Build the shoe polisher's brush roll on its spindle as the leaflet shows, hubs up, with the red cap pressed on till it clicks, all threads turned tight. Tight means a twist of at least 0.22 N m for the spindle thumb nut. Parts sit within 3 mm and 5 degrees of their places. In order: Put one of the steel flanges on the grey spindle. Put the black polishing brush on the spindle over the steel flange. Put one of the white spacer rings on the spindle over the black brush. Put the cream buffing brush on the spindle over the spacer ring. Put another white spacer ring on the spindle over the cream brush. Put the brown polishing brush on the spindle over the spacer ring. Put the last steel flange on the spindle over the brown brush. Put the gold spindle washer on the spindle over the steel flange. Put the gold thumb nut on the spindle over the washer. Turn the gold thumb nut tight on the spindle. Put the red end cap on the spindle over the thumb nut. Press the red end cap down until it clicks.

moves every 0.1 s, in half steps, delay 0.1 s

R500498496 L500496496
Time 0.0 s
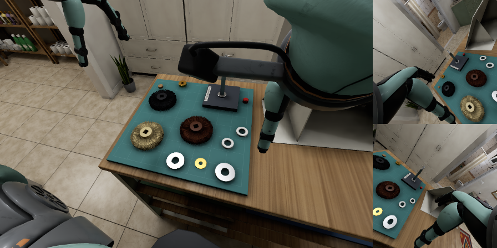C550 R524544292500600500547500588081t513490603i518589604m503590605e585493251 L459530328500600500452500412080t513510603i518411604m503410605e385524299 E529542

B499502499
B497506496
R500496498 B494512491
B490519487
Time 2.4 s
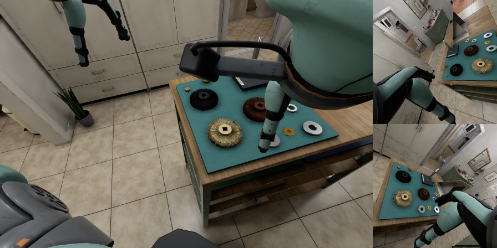C550 R525544292500600500548500588081t513490603i518589604m503590605e588493252 L460530328500600500452500412080t513510603i518411604m503410605e388524298 E529542

B478543471
B481538474
B484533477
B486527481
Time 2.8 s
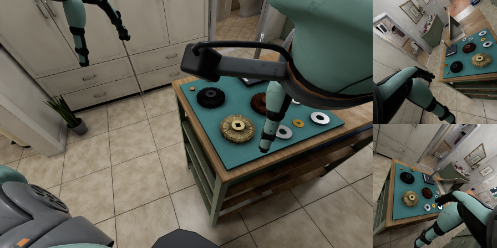C550 R525544292500600500548500588081t513490603i518589604m503590605e588493252 L460530328500600500452500412080t513510603i518411604m503410605e387524298 E529542

B489521486
B492515490
B496509494
B499504497
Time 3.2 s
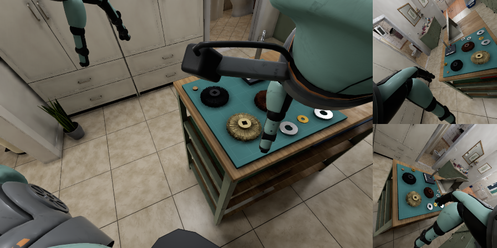C550 R525544292500600499548500588081t513490603i518589604m503590605e587493251 L460530328500600500452500412080t513510603i518411604m503410605e387524298 E529542

B500503498
B502506496
B503511493
B504516491
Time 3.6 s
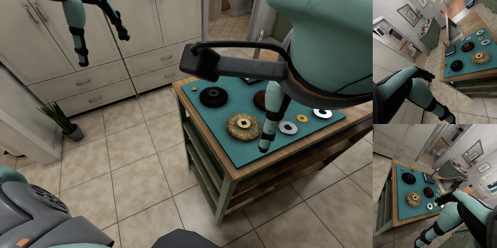C550 R524544292500600500548500588081t513490603i518589604m503590605e584493251 L459530328500600500452500412080t513510603i518411604m503410605e384524299 E529542

B506521488
B507525485
B508529482
B509533480
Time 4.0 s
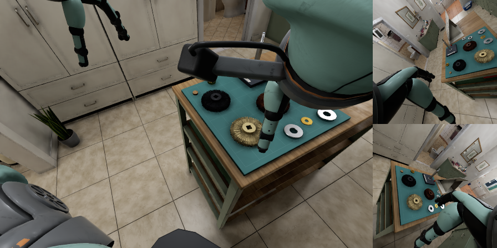C550 R524544292500600500548500588081t513490603i518589604m503590605e586493250 L459530328500600500452500412080t513510603i518411604m503410605e386524297 E529542

B510536478
B511540476
B512544474
B513548471
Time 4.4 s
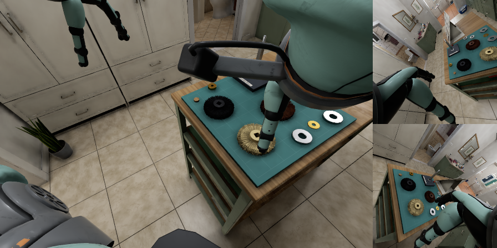C550 R524544292500600500548500588081t513490603i518589604m503590605e586493250 L459530328500600500452500412080t513510603i518411604m503410605e386524297 E529542

B515551469
B516554468
B516557466
B517559464
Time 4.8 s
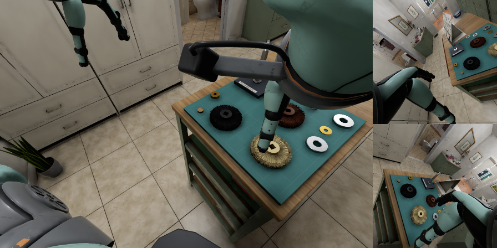C550 R524544293500600500548500588081t513490603i518589604m503590605e587493250 L459530328500600500452500412080t513510603i518411604m503410605e386524296 E529542

B518561463
B518564462
B519566460
B520567459
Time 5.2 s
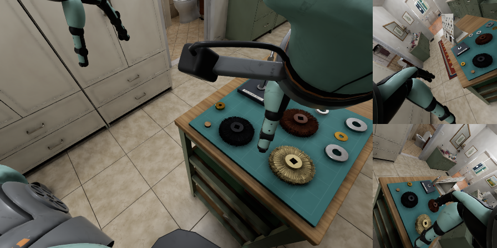C550 R524544292500600500548500588081t513490603i518589604m503590605e587493250 L459530328500600500452500412080t513510603i518411604m503410605e387524295 E529542

B520568459
B520570458
B521571457
B521571457
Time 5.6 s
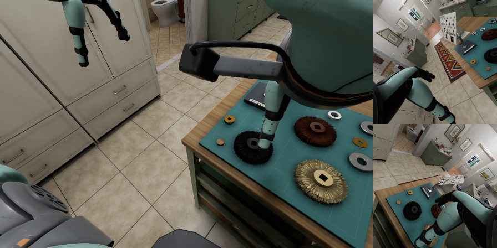C550 R525544292500600500548500588081t513490603i518589604m503590605e587493250 L459530328500600500452500412080t513510603i518411604m503410605e387524295 E529542

B521571457
B521571457
B521571457
B521570458
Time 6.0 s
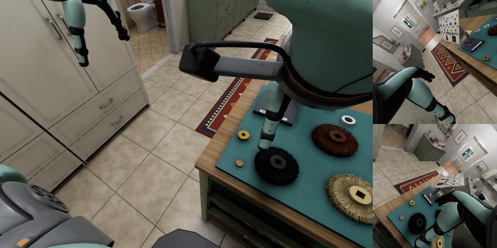C550 R525544292500600500548500588081t513490603i518589604m503590605e588493250 L460530328500600500452500412080t513510603i518411604m503410605e387524294 E529542

B520569458
B520569458
B520567459
B519565461
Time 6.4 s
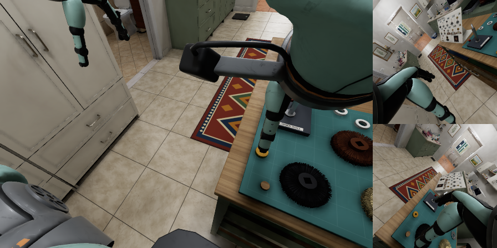C550 R525544292500600500548500588081t513490603i518589604m503590605e588493250 L460530328500600500452500412080t513510603i518411604m503410605e387524295 E529542

B518564462
B518562463
B517559464
B516556466
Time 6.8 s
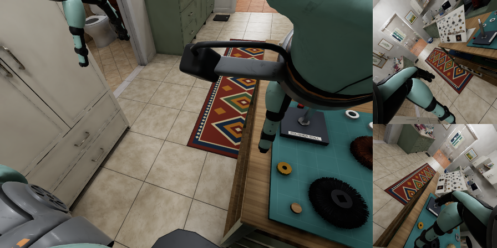C550 R525544292500600500548500588081t513490603i518589604m503590605e588493250 L460530328500600500452500412080t513510603i518411604m503410605e387524295 E529542

B515553468
B515551469
B514548471
B512544474
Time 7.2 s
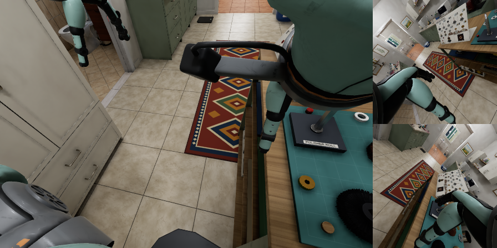C550 R525544292500600500548500588081t513490603i518589604m503590605e587493250 L460530328500600500452500412080t513510603i518411604m503410605e387524296 E529542

B511540476
B510537478
B509533480
B508528483
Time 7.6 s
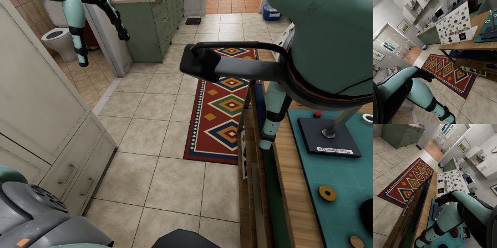C550 R525544292500600500548500588081t513490603i518589604m503590605e587493250 L460530328500600500452500412080t513510603i518411604m503410605e386524296 E529542

B507524485
B505521487
B504516490
B503511493
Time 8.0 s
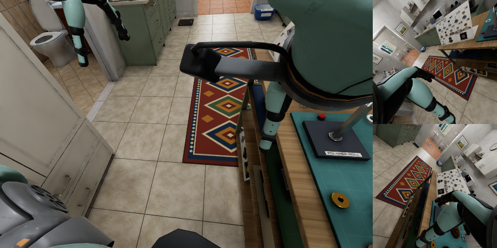C550 R525544292500600499548501588081t513490603i518589604m503590605e586493250 L460530328500600500452500412080t513510603i518411604m503410605e386524297 E529542

B502507496
hold
hold
hold
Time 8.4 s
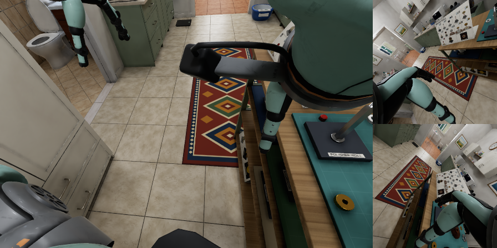C550 R525544292500600499548500588081t513490603i518589604m503590605e586493250 L460530328500600500452500412080t513510603i518411604m503410605e386524298 E529542

R500502498 L500502498
R500516500e496504496 L500516502e504522508
R502534502498500500500e498514494 L502534502498500500500e508544518
R506552506498500502500e504536506 L502546502e510558522
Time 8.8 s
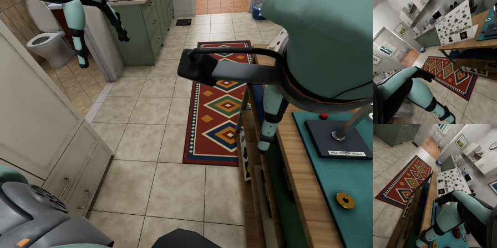C551 R524544292500600499548501588081t513490603i518589604m503590605e584491250 L459531327500600500452500412080t513510603i518411604m503410605e385523299 E529542

R510566514496500504500e510554522 L504548502e506560520
R510564514494500504500e514560528 L504542498e508556520
R510558512494500504500e514560528 L502536494e508552518
R508554510494500502500e514560526 L498532494e508548516
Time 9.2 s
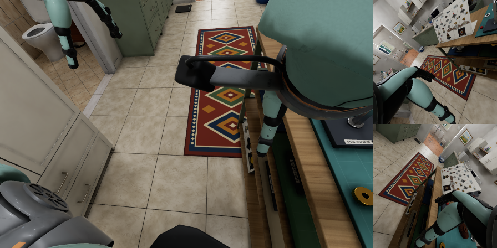C553 R522547289498600495547506588081t513490603i518589604m503590605e583490247 L456530322500600499453499412080t513510603i518411604m503410605e383525296 E529542

R508560512494500502500e514564530 L498532494e510550518
R508562514494500504500e516568530 L500532494e510550518
R508550512496500504500e514562524 L500522494e512542518
R506524504498500502500e508536512 L498506492502500500500e510524512
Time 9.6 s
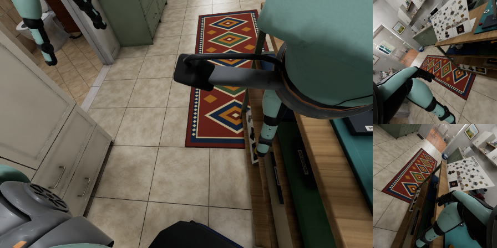C556 R521549286495599490546511588081t513490603i518589604m503590605e583491248 L452526315500600499453499412080t513510603i518411604m503410605e381524293 E529542

R502502498e504512504 L498494490
hold
hold
hold
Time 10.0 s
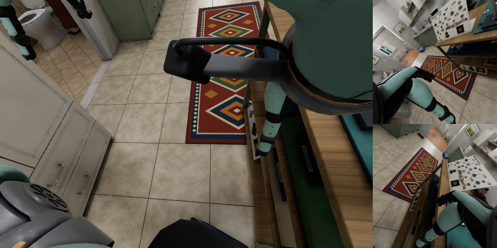C557 R520547285495599490546511588081t513490603i518589604m503590605e583492248 L450522312500600501453501412080t513510603i518411604m503410605e381524293 E529542

hold
E488494
E463483
E430468
